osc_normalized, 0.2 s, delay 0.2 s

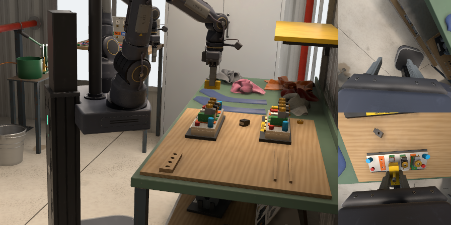R 348 -300 189, 0 -1 -100, -55 -83 0, 23. L 336 359 168, 0 0 -100, 18 -98 0, 70. Base. Camera -491 -1883 562, 37 89 -27, 93 -38 4

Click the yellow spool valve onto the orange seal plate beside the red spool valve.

[0.046, 0.082, -0.210, 0.000, 0.000, 0.000, 1.00, 0.000, 0.000, 0.000, 0.000, 0.000, 0.000, -0.27, 0.000, 0.000, 0.000]
